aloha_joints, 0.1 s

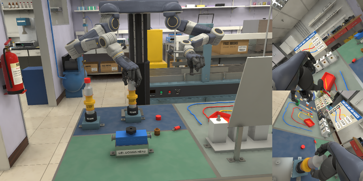R joints 47 65 -78 87 76 -65 -21, 536 -135 195, -1 -1 -100, 58 81 -1, 44, tips 15 17 124, 24 76 125, 6 76 126, -9 40 66, -21 39 60. L joints 72 68 -118 122 -14 -57 88, 500 208 213, 52 1 -85, -85 0 -52, 34, tips 16 -13 109, 15 -81 110, 6 -44 74, -9 -40 66, -21 -39 59. Torso joints 706. Base. Camera 1572 -254 488, -94 13 -30, 14 99 -3
[1.256, 1.188, -2.058, 2.123, -0.252, -0.997, 1.534, 0.36, 0.016, -0.013, 0.109, 0.015, -0.081, 0.110, 0.006, -0.044, 0.074, -0.009, -0.040, 0.066, -0.021, -0.039, 0.059, 0.815, 1.131, -1.358, 1.520, 1.326, -1.139, -0.362, 0.45, 0.015, 0.017, 0.124, 0.024, 0.076, 0.125, 0.006, 0.076, 0.126, -0.009, 0.040, 0.066, -0.021, 0.039, 0.060, 0.706, 0.000, 0.000, 0.000]

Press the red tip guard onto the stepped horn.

[1.256, 1.188, -2.059, 2.122, -0.252, -0.996, 1.534, 0.36, 0.015, -0.013, 0.109, 0.015, -0.081, 0.111, 0.006, -0.044, 0.074, -0.010, -0.040, 0.065, -0.021, -0.039, 0.059, 0.717, 1.161, -1.289, 1.308, 1.591, -1.296, -0.898, 0.45, 0.015, 0.017, 0.124, 0.024, 0.076, 0.125, 0.006, 0.076, 0.126, -0.010, 0.040, 0.065, -0.022, 0.039, 0.059, 0.706, 0.000, 0.000, 0.000]
